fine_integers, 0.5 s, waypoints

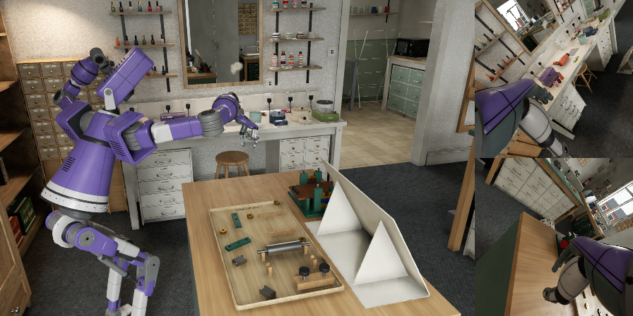R 509 -442 1019, -27 -9 -96, 31 -95 0, 19, tips 15 23 124, 15 71 125, 7 43 74, -10 40 66. L 402 380 1205, 0 0 -100, -94 -34 0, 96, tips 15 12 123, 21 -106 124, 4 -106 125, -13 -107 122. Base. Camera -737 -1365 1580, 72 58 -37, 62 -79 -2
50933,-44219,101914,30238,4874,-4423,1938,1469,2265,12411,1496,7094,12542,658,4311,7353,-984,4014,6607,40219,38014,120528,25706,-18021,-14,9600,1511,1200,12309,2107,-10569,12422,400,-10623,12529,-1251,-10688,12155,0,0,0

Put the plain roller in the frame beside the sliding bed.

50938,-44184,101926,30240,4878,-4413,1922,1480,2220,12453,1490,7035,12568,649,4361,7313,-986,4016,6541,40233,38074,120504,25710,-18021,-23,9600,1511,1199,12309,2107,-10568,12422,400,-10622,12529,-1251,-10687,12155,-5105,-8562,1395
